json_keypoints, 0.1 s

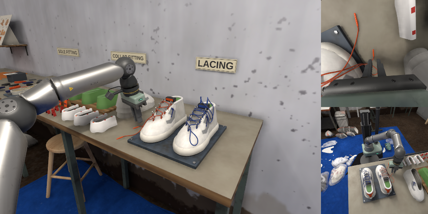R 625 139 38, 19 -6 -98, 27 96 0, 13. Base. Camera 69 -349 374, 77 52 -36, 56 -83 0
{"arm": {"points": [602.1, 145.7, 155.4, 621.0, 123.2, 37.9, 629.9, 154.7, 37.9]}, "base": [0.0, 0.0, 0.000]}

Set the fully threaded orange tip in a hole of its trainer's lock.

{"arm": {"points": [603.4, 144.1, 142.5, 618.1, 121.8, 24.3, 628.8, 152.7, 24.4]}}
